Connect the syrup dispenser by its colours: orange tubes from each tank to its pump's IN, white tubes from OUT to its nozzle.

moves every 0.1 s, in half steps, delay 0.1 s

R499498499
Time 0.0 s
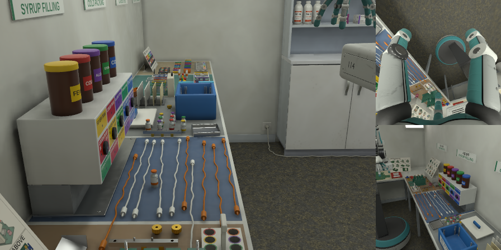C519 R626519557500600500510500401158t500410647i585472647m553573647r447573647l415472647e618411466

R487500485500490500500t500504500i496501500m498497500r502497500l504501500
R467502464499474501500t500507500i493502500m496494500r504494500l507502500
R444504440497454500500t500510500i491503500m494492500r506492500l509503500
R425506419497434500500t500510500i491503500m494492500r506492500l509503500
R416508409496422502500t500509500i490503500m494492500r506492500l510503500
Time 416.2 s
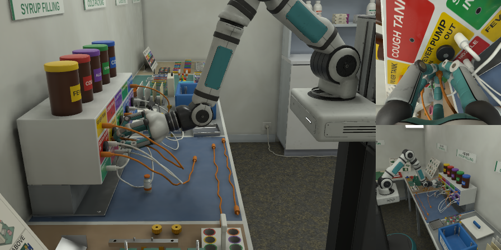C519 R449595512404523482529586458008t500490644i512496645m508510646r492510645l489496645e551489533

R466498501
R473498502
hold
hold
R486498503t500518487i473509477m481475476r518475477l528509476
R499498501t500506495i487504490m490487489r510488489l514504489
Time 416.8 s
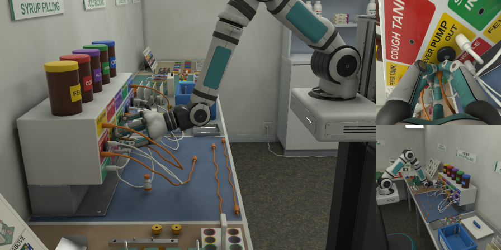C519 R448595512404524483529586458008t500490644i511497645m508510646r492510645l489497645e551489533

R501498501500500500500t500491501i505498499m502503499r498503499l495498499
R503498503t500486502i512496501m506509501r494509501l488496501
R510496504t500485503i513496502m507511502r493511502l487496502
R519496504t500491502i514496504r494510502l489497502
R528492502t500497501i512496504m502504501r496508501l496499501
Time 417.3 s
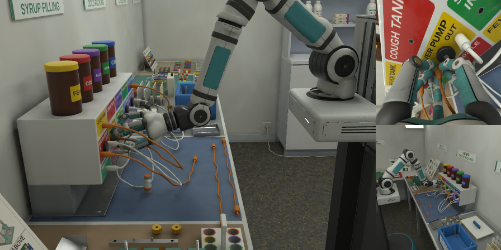C519 R449595512404524483529586458031t500476646i520494645m514518646r486518646l478493646e552488533

R534490501t500501500i506498502m500501500r497505501
R538480500i499500500m499499500
R537476501i496501500r499501501
R526482502i496501499r500499500
Rr502497500
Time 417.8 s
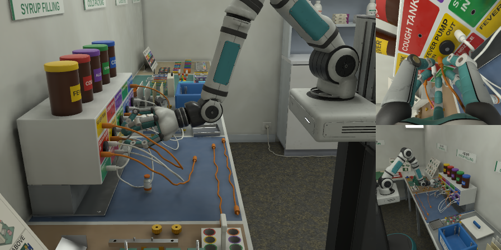C519 R458591512404524483529586458037t500475647i525492647m515520647r483524647l476492647e558483533

Rr502496499
hold
Rm500499499
Rr501499500
hold
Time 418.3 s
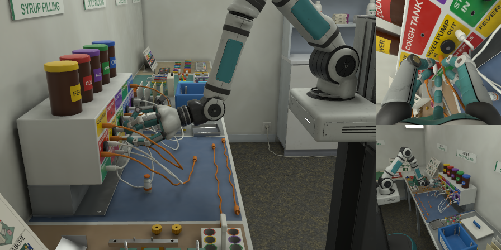C519 R458591511404524483529586458034t500475647i524493646m515520647r485521647l476492647e558483533

Rm499500499
hold
hold
hold
hold
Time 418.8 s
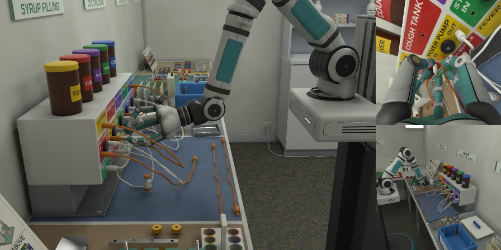C519 R458591511404524483529586458033t500475647i523493646m515520646r486520647l476492647e558483533

R506496503
R517490505m499499500
R534484510
R553478516500500497500m499500501
R566474526501500493500m500500501
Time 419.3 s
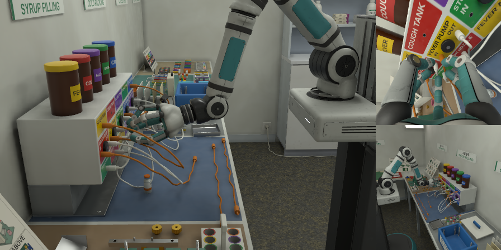C519 R463589513404524483529586458033t500475647i523493646m514519646r486520647l476492647e562479534

R577476544506502484500
R582484562512502473500
R577494579517502458500
R567504589519504450500
R560512591520504445500
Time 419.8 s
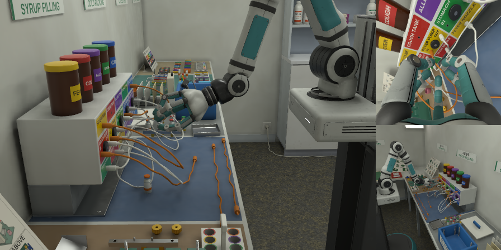C519 R483586528413548488550580466033t500475647i523493646m514520647r486520647l476492647e587465544

R556516587518506443500
R553522587513512439500
R550530587509516435500
R546548583504514428500
R539566579504510425500
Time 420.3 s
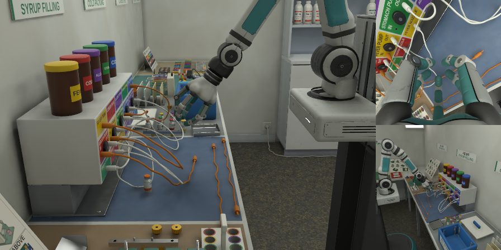C519 R499594551452588501583546467033t500475647i523493646m514519647r486520647l476492647e594463549

R525590556504504433500
R514602535502500448500
R506590517501500466500
R505564507501500482500
R504532501
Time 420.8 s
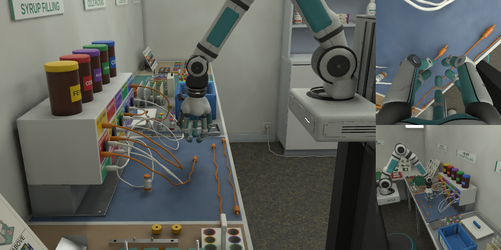C519 R505617561498600503594503466033t500475647i523493646m514519647r486520647l476492647e567475553

hold
hold
hold
hold
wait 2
R499526516500502500500
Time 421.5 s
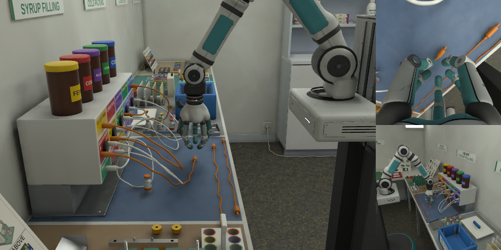C519 R506620561500600503594501466033t500475647i523493646m514519647r486520647l476492647e566475553

R497554527
R497564524500502500500
R499554513
R503538506
R503524503
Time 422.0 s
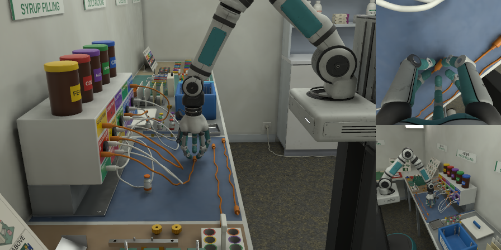C519 R505633566500600503593501464033t500475647i523493646m514519647r486520647l476492647e556483557

R501512501
R503508500t500502500i499500501m499498500r501498500l502501500
Rt500501500i499500500m498498499r501498499l502501499
R501502501t500503499i496501499m497496498r503496499l504501499
R502502504t500503499m497496498r503496498l504501498
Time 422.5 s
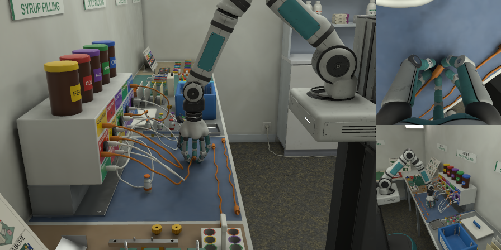C519 R505636566500600504593501464030t500477647i523492646m513518647r487519646l478493646e555485557

R503500503503500500500l503501499
R503496497515500498500i497501499
R503492494528500499500
R501488493535500500500l502501500
R501488493537500499500
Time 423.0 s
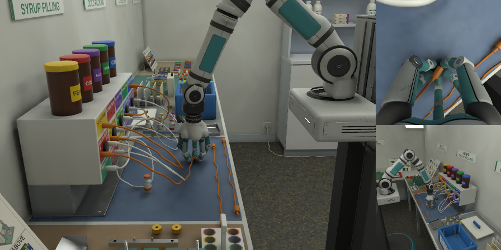C519 R505635566501598518593506465023t500479646i520493645m511515645r489516645l480494645e554485551

R501488493538498497500
R500490494540498498500t500501500m499499500
R498490493538496500500t500499501i501500502m502503502r498502502l498499501
R500492492538494500500i502500502
R502494491538494500500m502503501
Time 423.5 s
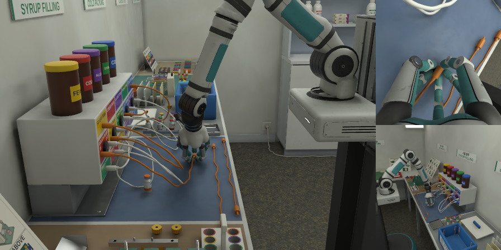C519 R505632564501586551594516471024t500479646i520494646m511515646r488517646l481493646e550489538

R502494491540494501500
R501494493540492501500i499500500
R502496491537492501500t500501500i498500500m499499500r501498500l501501500
R502498491537494501500i497501498m499498499r502497498l502501499
R504498493538494503500t500503499i495501498m498497498r503496498l504502498
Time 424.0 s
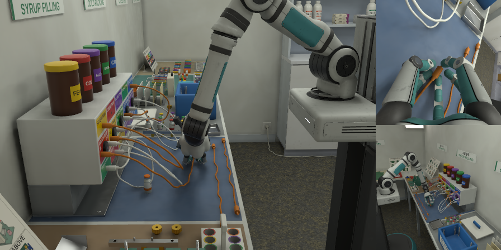C519 R504631563497565576596524483027t500479646i520494647m512517646r487518647l479493647e546497527

R502498491538494503500i496501498m498497498r503496498
R502498491535494503500
R504498496523496502500m499499500
R503498500510498501500r500498499
Rl502501500
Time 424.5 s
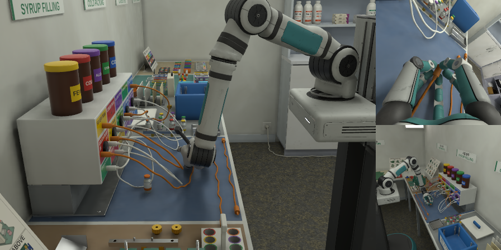C519 R505630561492538592596529497019t500482646i516495645m510514645r490514645l483494645e542510517

Rm500499500
hold
R501498501t500506497i491503496m495493496r505493496l509503495
Rt500515492i480507488m488484488r512483488l520507487
R501496501t500522486i471509478m483476478r517475478l529509477
